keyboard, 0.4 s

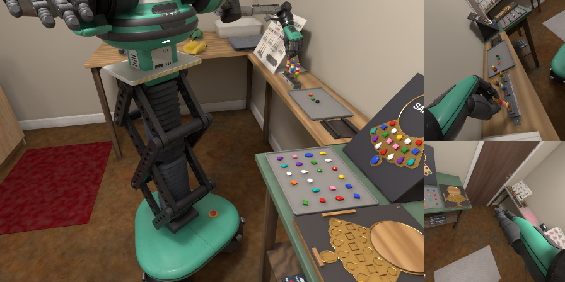R -226 71 418, 0 100 0, 70 0 -72, 30, tips 55 104 74, 27 143 97, 5 153 102, -18 145 97, -40 123 85. L 369 417 1390, 0 100 -1, -37 1 93, 5, tips 15 -37 124, 22 -62 126, 4 -52 124, -12 -51 121, -27 -53 110. Base. Camera 1334, -2 55 84, 100 4 0

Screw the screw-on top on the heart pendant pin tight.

R> x1 L> a1 q8 z11 thumb 0 6 0 index 0 -6 0 middle 0 -9 1 ring 0 -8 0 little 0 -7 0
